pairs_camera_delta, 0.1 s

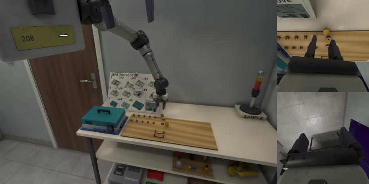R -21 -178 370, 16 86 47, 96 -3 -27, 94. L 160 103 1077, 4 90 43, 90 15 -41, 37. Base. Camera 640, -4 -91 -41

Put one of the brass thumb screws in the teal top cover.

R: position x=+0 y=+0 z=+0 | L: position x=+13 y=+19 z=+10 rotation rx=-0.8 ry=+3.1 rz=+1.8 | base forward=+0 left=+0 turn_left=+0.0
